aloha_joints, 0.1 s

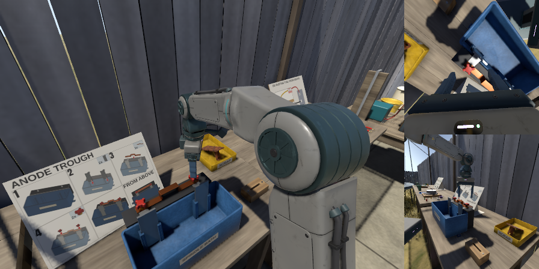R joints -12 18 17 92 -6 71 122, 505 213 219, 0 -1 -100, -100 3 0, 77. Torso joints 432. Base. Camera 13 156 658, 84 6 -53, 7 -100 0
[-0.214, 0.321, 0.300, 1.604, -0.102, 1.237, 2.135, 0.70, 0.432, 0.000, 0.000, 0.000]

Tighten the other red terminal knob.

[-0.193, 0.241, 0.296, 1.602, -0.075, 1.317, 2.103, 0.92, 0.432, 0.000, 0.000, 0.000]
